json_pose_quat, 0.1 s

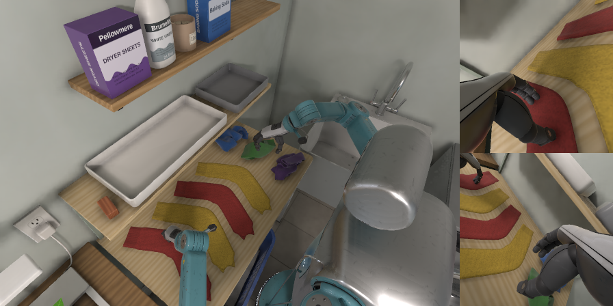R 454 -209 1063, 0 0 -100, 93 36 0, 60, tips 15 9 124, 21 85 126, 4 85 125. L 544 237 878, 0 0 -100, -100 -2 0, 61, tips 15 -9 125, 21 -85 126, 4 -85 125. Base. Camera 205 432 1787, 37 -55 -75, -81 -58 3
{"right": {"position": [0.454, -0.209, 1.063], "rotation": [0.001, -0.565, -0.825, 0.000], "gripper": 0.060, "thumb": [0.015, 0.009, 0.124], "index": [0.021, 0.085, 0.126], "middle": [0.004, 0.085, 0.125]}, "left": {"position": [0.544, 0.237, 0.878], "rotation": [0.002, -0.714, 0.701, -0.002], "gripper": 0.061, "thumb": [0.015, -0.009, 0.125], "index": [0.021, -0.085, 0.126], "middle": [0.004, -0.085, 0.125]}, "base": [0.000, 0.000, 0.000]}

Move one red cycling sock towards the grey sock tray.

{"right": {"index": [0.021, 0.084, 0.126]}, "left": {"position": [0.544, 0.237, 0.875], "thumb": [0.015, -0.008, 0.125], "index": [0.021, -0.084, 0.126]}}
